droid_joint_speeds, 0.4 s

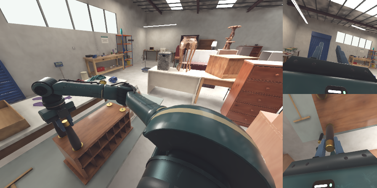R joints 83 31 -72 76 80 -102 43, 552 -186 425, 0 0 -100, 1 -100 0, 26. L joints 75 68 -54 128 -10 -50 85, 521 260 782, 89 -9 46, -10 -100 0, 42. Torso joints 488. Base. Head -60 29. Camera 75 -79 783, 44 -76 -48, -87 -50 0

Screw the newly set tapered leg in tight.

[-0.09, -0.03, 0.16, 0.00, -0.11, -0.08, 2.06, 1.00, 0.00, 0.00, 0.00, 0.00, 0.01, 0.00, 0.00, 0.62, -0.001, 0.000, 0.000, 0.000, 0.00, 0.00]
